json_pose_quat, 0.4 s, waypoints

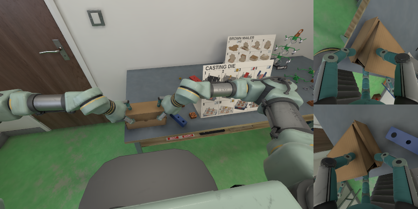R 462 -91 94, 36 31 -88, -82 -34 -46, 53, tips 0 -37 147, 28 16 146, -30 18 147. L 461 90 94, 37 -29 -88, 83 -32 46, 57, tips 0 37 147, 31 -18 146, -32 -18 147. Base. Head -8 48. Camera 103 -10 559, 66 -9 -74, -14 -99 0
{"right": {"position": [0.462, -0.091, 0.094], "rotation": [0.234, -0.815, 0.525, -0.072], "gripper": 0.053, "thumb": [0.000, -0.037, 0.147], "index": [0.028, 0.016, 0.146], "middle": [-0.030, 0.018, 0.147]}, "left": {"position": [0.461, 0.090, 0.094], "rotation": [0.231, 0.810, 0.534, 0.076], "gripper": 0.057, "thumb": [0.000, 0.037, 0.147], "index": [0.031, -0.018, 0.146], "middle": [-0.032, -0.018, 0.147]}, "base": [0.000, 0.000, 0.000], "head": [-0.140, 0.836]}

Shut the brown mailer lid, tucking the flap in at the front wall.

{"right": {"position": [0.455, -0.096, 0.088], "rotation": [0.152, -0.819, 0.551, 0.042], "thumb": [0.000, -0.036, 0.146], "index": [0.030, 0.017, 0.146], "middle": [-0.030, 0.016, 0.146]}, "left": {"position": [0.452, 0.092, 0.089], "rotation": [0.152, 0.813, 0.560, -0.040], "gripper": 0.054, "thumb": [0.000, 0.035, 0.147], "middle": [-0.032, -0.018, 0.146]}}
